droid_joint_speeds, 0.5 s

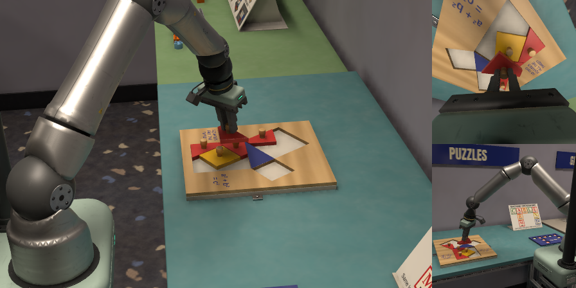R joints -45 41 11 92 -16 35 20, 416 492 93, 17 17 -97, -72 70 0, 16. Torso joints 520. Base. Camera 264 -1077 913, 7 87 -48, 99 -9 -3

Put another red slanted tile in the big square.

[-0.19, -0.13, -0.12, 0.52, -0.08, -0.40, 0.25, 1.00, 0.000, 0.000, 0.000, 0.000]
